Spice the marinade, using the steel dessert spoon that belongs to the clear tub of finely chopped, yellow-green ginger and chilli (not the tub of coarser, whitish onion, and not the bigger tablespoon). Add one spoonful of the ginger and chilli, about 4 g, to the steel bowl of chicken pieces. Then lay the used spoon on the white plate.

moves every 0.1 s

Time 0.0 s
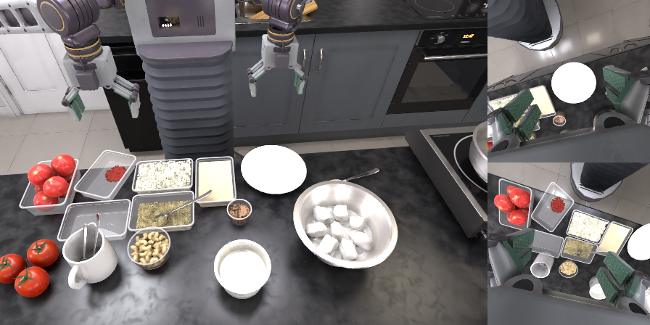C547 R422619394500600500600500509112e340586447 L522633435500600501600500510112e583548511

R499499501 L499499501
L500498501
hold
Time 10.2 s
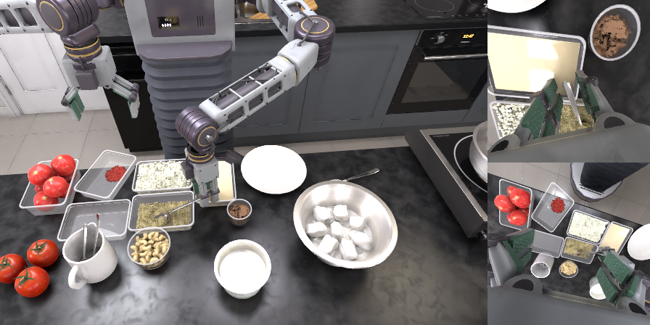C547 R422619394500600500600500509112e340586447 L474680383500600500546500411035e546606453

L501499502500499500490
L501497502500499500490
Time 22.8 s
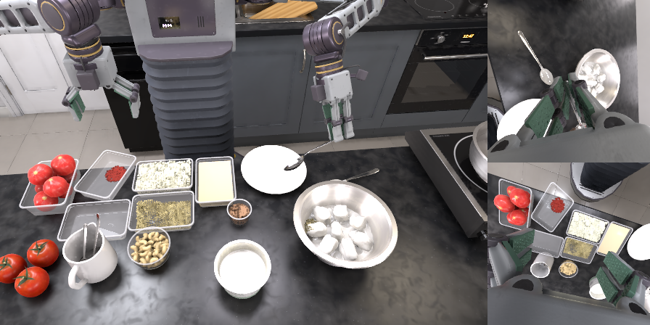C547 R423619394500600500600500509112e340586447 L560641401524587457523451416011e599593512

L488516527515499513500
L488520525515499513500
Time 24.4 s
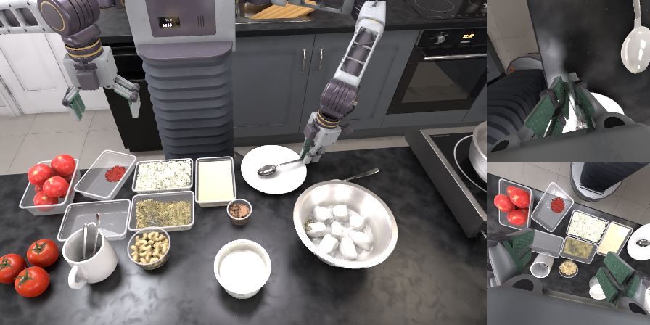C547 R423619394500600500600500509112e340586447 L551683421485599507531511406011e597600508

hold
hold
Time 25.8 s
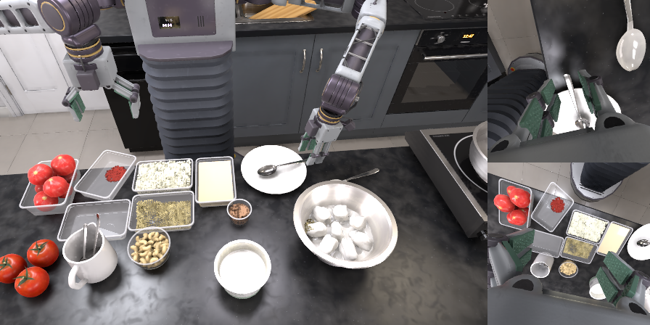C547 R423619394500600500600500509112e340586447 L552678421485599507531511406044e598600508

L504465504
L507459505
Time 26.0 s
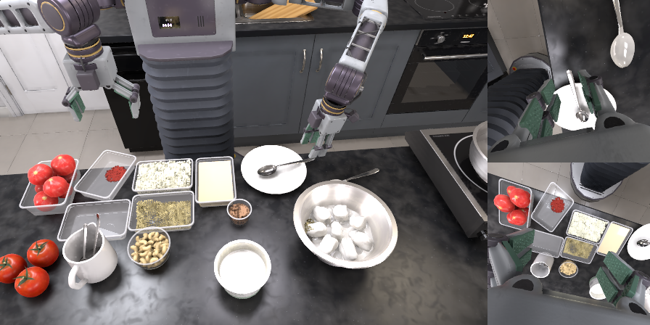C547 R423619394500600500600500509112e340586447 L553671422485599507531511406044e598599510

L509457505
L510459505
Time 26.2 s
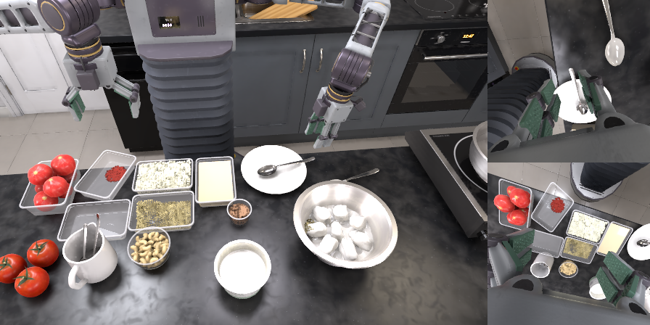C547 R423619394500600500600500509112e340586447 L555662423485599506531511406044e599597513

L509465504e500492503
L507474503e500493501
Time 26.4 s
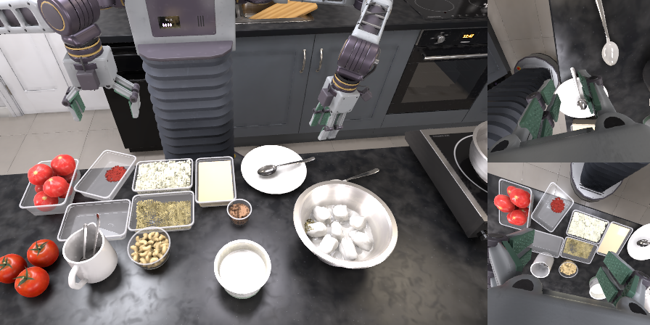C547 R423619394500600500600500509112e340586447 L557655423485599506531511406044e599596515

L504483502
L501491502
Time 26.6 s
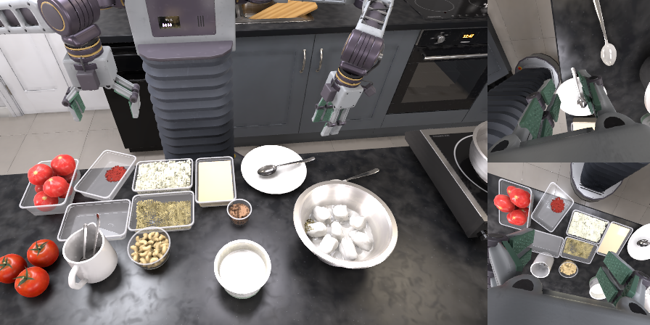C547 R423619394500600500600500509112e340586447 L558652423485599507531511406044e599595515

hold
hold
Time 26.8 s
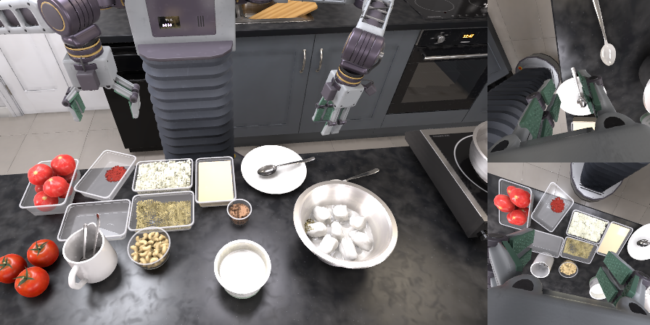C547 R423619394500600500600500509112e340586447 L558652423485599507531511406044e599595515

L499499501
hold
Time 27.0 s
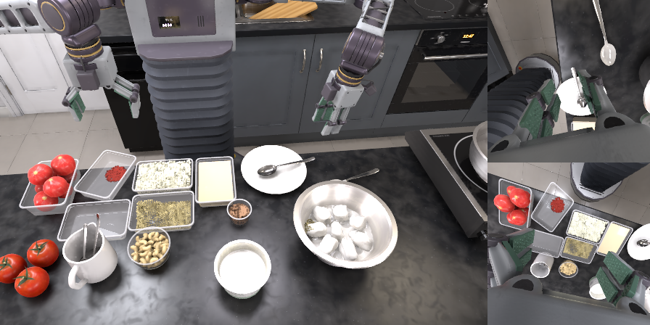C547 R423619394500600500600500509112e340586447 L558652423485599507531511406044e599595515

hold
L498499501
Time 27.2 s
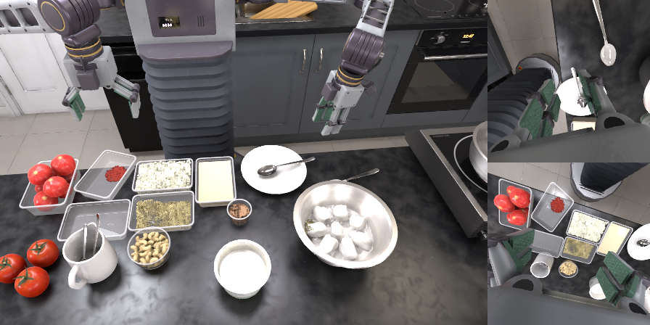C547 R423619394500600500600500509112e340586447 L558652423485599507531511406044e599595515

hold
L499499501
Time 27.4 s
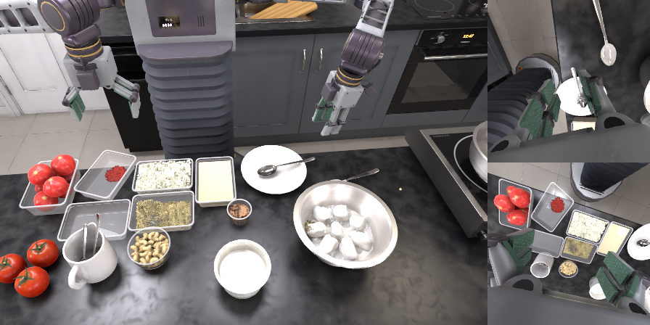C547 R423619394500600500600500509112e340586447 L558652423485599507531511406044e599595515

hold
hold
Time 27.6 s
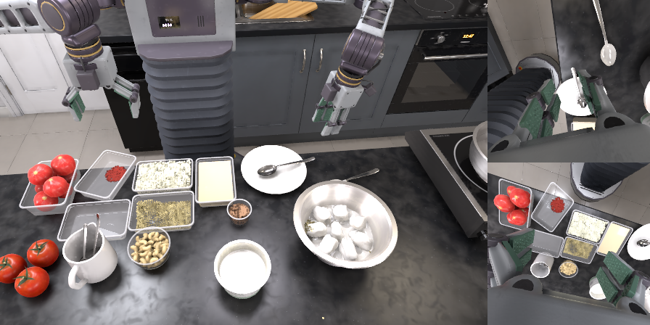C547 R423619394500600500600500509112e340586447 L558652423485599507531511406044e599595515

hold
hold
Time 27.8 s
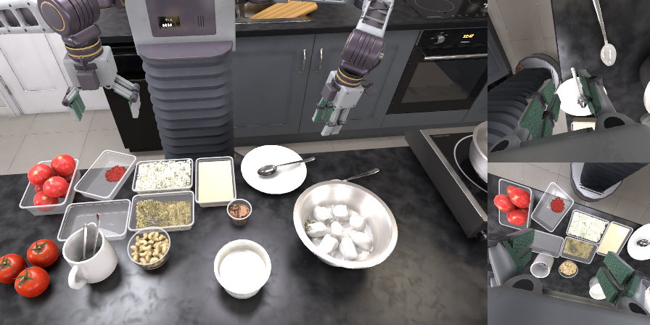C547 R423619394500600500600500509112e340586447 L558652423485599507531511406044e599595515

hold
hold
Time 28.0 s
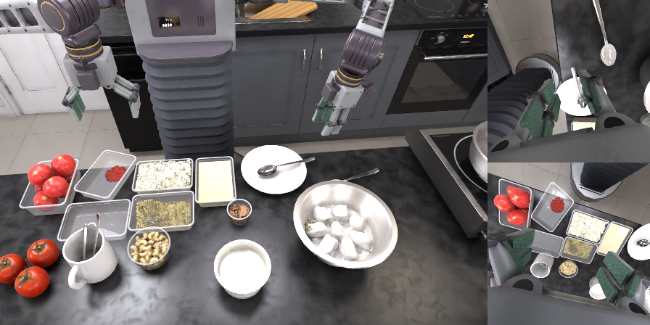C547 R423619394500600500600500509112e340586447 L558652423485599507531511406044e599595515

hold
hold
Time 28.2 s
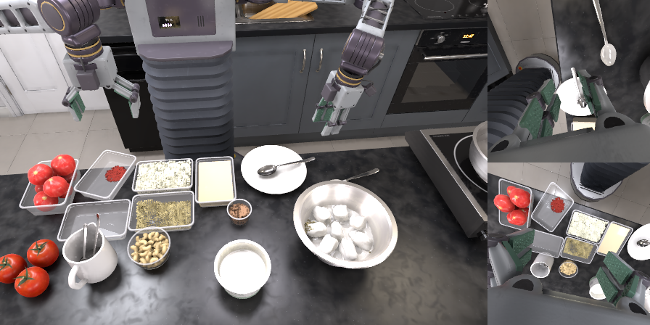C547 R423619394500600500600500509112e340586447 L558652423485599507531511406044e599595515

hold
hold
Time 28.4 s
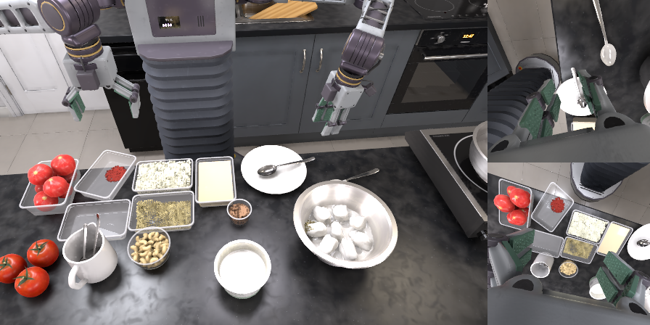C547 R423619394500600500600500509112e340586447 L558652423485599507531511406044e599595515

hold
hold
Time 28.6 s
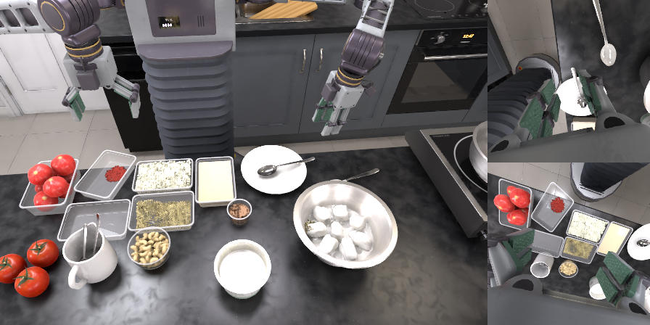C547 R423619394500600500600500509112e340586447 L558652423485599507531511406044e599595515

hold
hold
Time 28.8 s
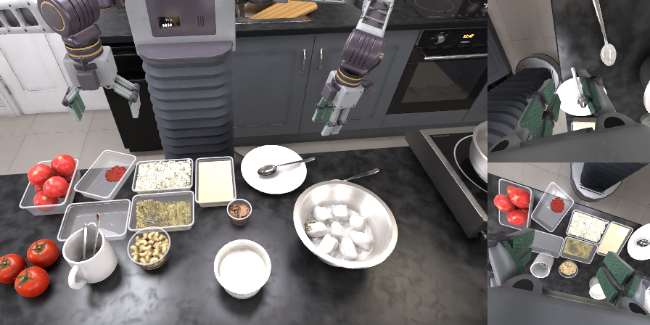C547 R423619394500600500600500509112e340586447 L558652423485599507531511406044e599595515

hold
hold
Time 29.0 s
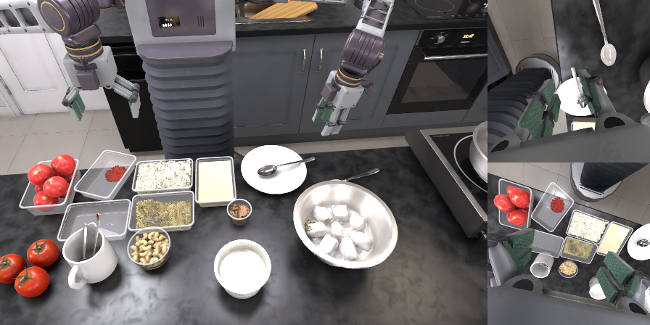C547 R423619394500600500600500509112e340586447 L558652423485599507531511406044e599595515

hold
hold
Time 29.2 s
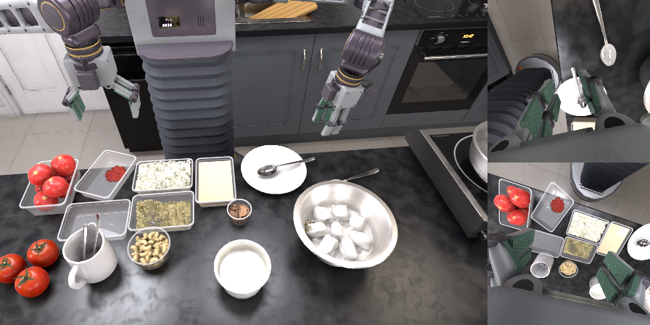C547 R423619394500600500600500509112e340586447 L558652423485599507531511406044e599595515

hold
hold
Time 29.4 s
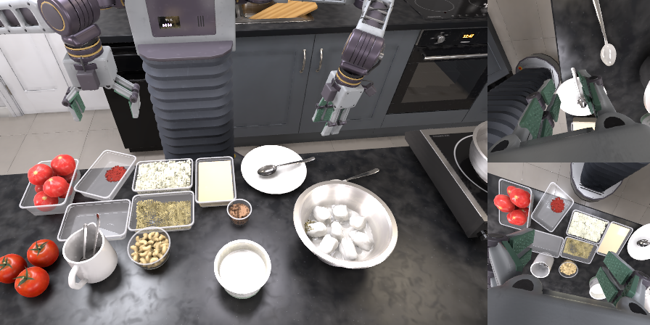C547 R423619394500600500600500509112e340586447 L558652423485599507531511406044e599595515

done
